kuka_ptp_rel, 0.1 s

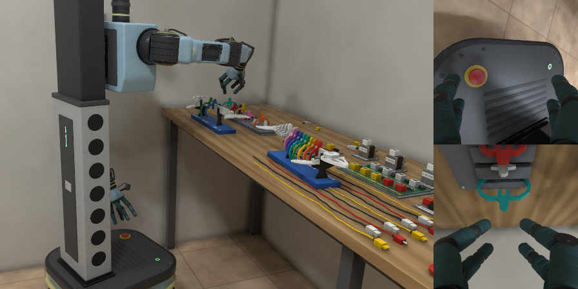R joints 87 8 -88 45 -72 61 51, 645 35 880, 18 54 -82, -94 33 2, 36, tips 18 -26 131, 19 26 131, -19 25 131, -19 -25 131. L joints -15 16 -45 46 -60 12 -160, 126 108 345, 19 -50 -85, -5 -87 50, 112, tips 19 66 131, 19 -66 131, -19 -66 131, -19 66 131. Torso joints 596. Base. Camera -764 -1355 1173, 67 69 -27, 73 -68 5

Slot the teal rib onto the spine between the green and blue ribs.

R: PTP_REL {A1 -0.01, A2 -0.04, A3 0.01, A4 -0.06, A5 0.00, A6 0.01, A7 -0.02}
R: GRIP(35.9)
